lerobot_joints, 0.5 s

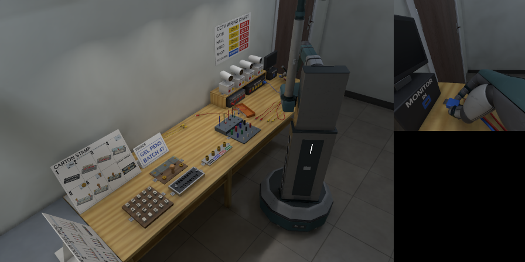R joints -5 77 73 -29 62, 799 97 44, 49 57 -66, 76 -64 1, 6, tips 15 33 124, 15 62 126, 7 45 62. Torso joints 719. Base. Camera -1674 469 1243, 79 14 -59, 13 -99 -6
{"j1.pos": -4.6, "j2.pos": 77.5, "j3.pos": 73.0, "j4.pos": -28.9, "j5.pos": 61.8, "grip.pos": 6, "thumb_x.pos": 15.3, "thumb_y.pos": 32.6, "thumb_z.pos": 124.2, "index_x.pos": 15.2, "index_y.pos": 61.8, "index_z.pos": 126.4, "middle_x.pos": 6.9, "middle_y.pos": 44.9, "middle_z.pos": 61.9, "t1.pos": 718.7, "forward.pos": 0.0, "left.pos": 0.0, "turn_left.pos": 0.0}

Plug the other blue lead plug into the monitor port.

{"j1.pos": -7.1, "j2.pos": 81.9, "j3.pos": 63.2, "j4.pos": -24.3, "j5.pos": 57.9, "grip.pos": 0, "thumb_x.pos": 16.5, "thumb_y.pos": 48.8, "thumb_z.pos": 119.1, "index_x.pos": 18.0, "index_y.pos": 44.7, "index_z.pos": 120.9, "middle_x.pos": 6.8, "middle_y.pos": 45.0, "middle_z.pos": 62.8, "t1.pos": 718.7, "forward.pos": 0.0, "left.pos": 0.0, "turn_left.pos": 0.0}
